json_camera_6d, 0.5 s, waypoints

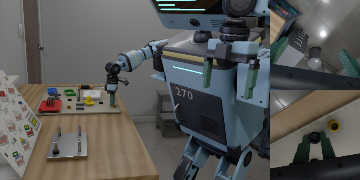R -135 78 1495, -4 97 26, -5 26 -97, 23. L 233 -5 644, -5 96 26, 60 24 -76, 110. Base. Camera 491, 5 -96 -26
{"right": {"position": [-0.135, 0.078, 1.495], "rotation": [0.998, 0.049, -0.041, -0.053, 0.256, -0.965], "gripper": 0.023}, "left": {"position": [0.233, -0.005, 0.644], "rotation": [0.799, -0.123, 0.589, 0.600, 0.237, -0.764], "gripper": 0.110}, "base": [0.000, 0.000, 0.000]}

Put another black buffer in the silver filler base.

{"right": {"position": [-0.141, 0.049, 1.475], "rotation": [0.998, 0.050, -0.042, -0.053, 0.257, -0.965], "gripper": 0.017}, "left": {"position": [0.233, -0.005, 0.644], "rotation": [0.799, -0.123, 0.589, 0.600, 0.237, -0.764], "gripper": 0.110}, "base": [0.000, 0.000, 0.000]}
